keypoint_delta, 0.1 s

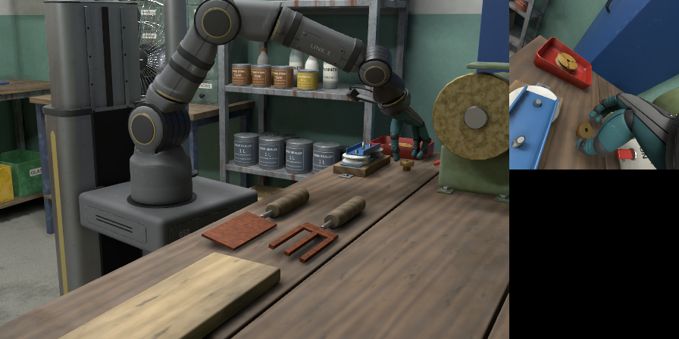R 320 277 1227, 0 100 0, 87 0 48, 41, tips 13 14 105, 18 66 105, 4 68 105. Base. Camera 312, 0 25 97, 100 0 0

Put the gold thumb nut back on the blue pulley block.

R500511500504500502496500497t500501500i500498499m500498500 B500500500
